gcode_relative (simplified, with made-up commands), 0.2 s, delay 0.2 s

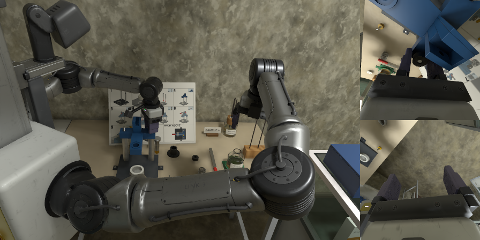R 445 -468 358, 0 0 -100, 0 -100 0, 94. L 515 -73 186, 0 0 -100, 59 81 0, 34. Base. Camera -232 -535 763, 78 35 -52, 44 -90 6

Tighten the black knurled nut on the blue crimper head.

T2 G91 G1 X0.0 Y0.0 Z0.0 A0.0 B0.0 C23.6 S33.4
